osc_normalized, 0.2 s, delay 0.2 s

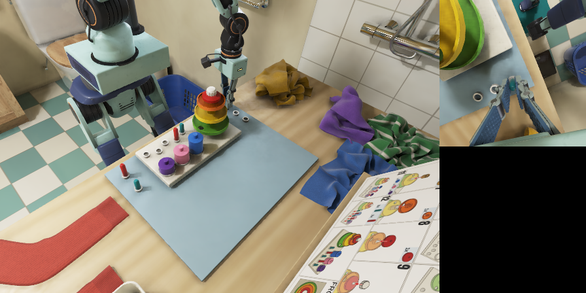R 335 224 41, -1 0 -100, -99 16 1, 13. Base. Camera 839 -351 634, -46 50 -74, 70 71 4

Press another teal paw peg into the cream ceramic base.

[-0.001, -0.001, 0.143, 0.000, 0.000, 0.000, 1.00, 0.000, 0.000, 0.000]
